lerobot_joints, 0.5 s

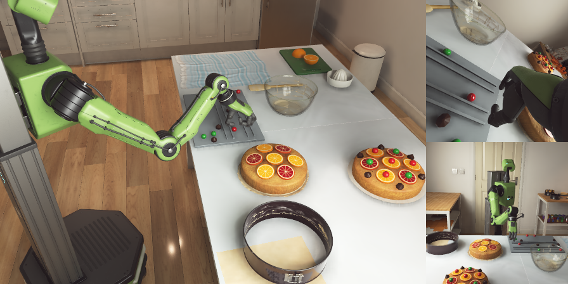R joints 41 20 90 -103 26, 614 -337 59, -7 3 -100, 81 -58 -7, 24, tips 16 20 106, 16 75 108, 6 43 74, -10 40 66. Torso joints 537. Base. Camera -259 -1182 907, 52 60 -61, 75 -66 0
{"j1.pos": 40.9, "j2.pos": 19.7, "j3.pos": 89.9, "j4.pos": -102.8, "j5.pos": 26.2, "grip.pos": 25, "thumb_x.pos": 16.1, "thumb_y.pos": 19.9, "thumb_z.pos": 106.4, "index_x.pos": 16.2, "index_y.pos": 75.3, "index_z.pos": 107.8, "middle_x.pos": 6.0, "middle_y.pos": 43.4, "middle_z.pos": 74.0, "ring_x.pos": -9.7, "ring_y.pos": 40.2, "ring_z.pos": 65.6, "t1.pos": 537.5, "forward.pos": 0.0, "left.pos": 0.0, "turn_left.pos": 0.0}

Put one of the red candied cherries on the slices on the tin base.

{"j1.pos": 41.0, "j2.pos": 14.6, "j3.pos": 86.5, "j4.pos": -96.7, "j5.pos": 20.4, "grip.pos": 27, "thumb_x.pos": 16.1, "thumb_y.pos": 18.3, "thumb_z.pos": 106.3, "index_x.pos": 15.7, "index_y.pos": 75.6, "index_z.pos": 107.4, "middle_x.pos": 6.0, "middle_y.pos": 43.3, "middle_z.pos": 73.8, "ring_x.pos": -9.7, "ring_y.pos": 40.3, "ring_z.pos": 66.7, "t1.pos": 537.5, "forward.pos": 0.0, "left.pos": 0.0, "turn_left.pos": 0.0}
